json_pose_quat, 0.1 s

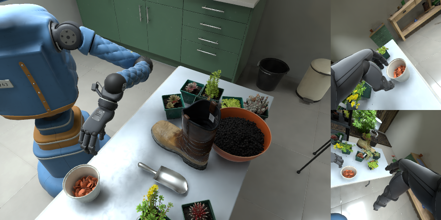R 431 31 492, 0 0 -100, 100 0 0, 96, tips 17 -13 122, 29 106 124, 6 107 125, -18 107 121. L 499 293 191, 16 -15 -98, -73 65 -22, 52, tips 17 -13 124, 27 -81 125, 6 -81 125, -16 -82 121. Camera 989 428 823, -67 16 -73, 25 97 -1
{"right": {"position": [0.431, 0.031, 0.492], "rotation": [0.000, -0.707, -0.707, 0.001], "gripper": 0.096, "thumb": [0.017, -0.013, 0.122], "index": [0.029, 0.106, 0.124], "middle": [0.006, 0.107, 0.125], "ring": [-0.018, 0.107, 0.121]}, "left": {"position": [0.499, 0.293, 0.191], "rotation": [0.041, -0.409, 0.906, -0.102], "gripper": 0.052, "thumb": [0.017, -0.013, 0.124], "index": [0.027, -0.081, 0.125], "middle": [0.006, -0.081, 0.125], "ring": [-0.016, -0.082, 0.121]}}

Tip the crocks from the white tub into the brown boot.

{"left": {"position": [0.515, 0.270, 0.152], "rotation": [0.046, -0.384, 0.915, -0.113], "thumb": [0.017, -0.012, 0.124], "index": [0.027, -0.080, 0.125], "ring": [-0.016, -0.081, 0.121]}}
